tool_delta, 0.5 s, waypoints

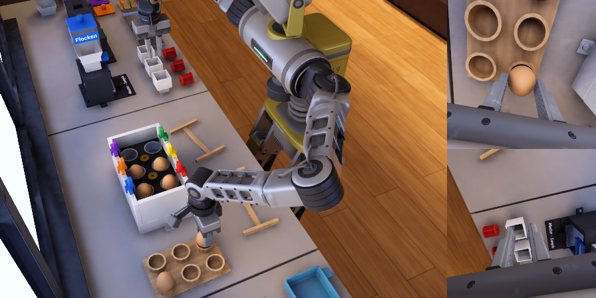R -228 850 1280, 0 100 0, -91 0 -41, 22. L -52 1013 679, 0 100 0, -41 0 91, 41. Base. Camera 1070, 0 71 70, 100 0 0

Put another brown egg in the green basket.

L503524382500500500498 B500500500
